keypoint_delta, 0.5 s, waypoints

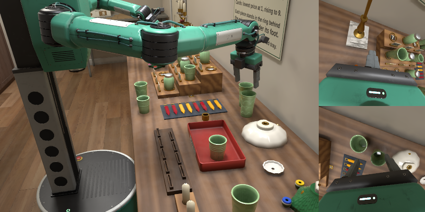R 316 414 979, 14 98 11, 59 1 -81, 77. L 37 369 1601, 69 70 -16, 5 -27 -96, 0. Base. Camera 1313, -3 46 89, 100 6 0

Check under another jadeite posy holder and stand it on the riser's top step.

R508512483500501500501500500 L500500500500499496500502504 B500500500
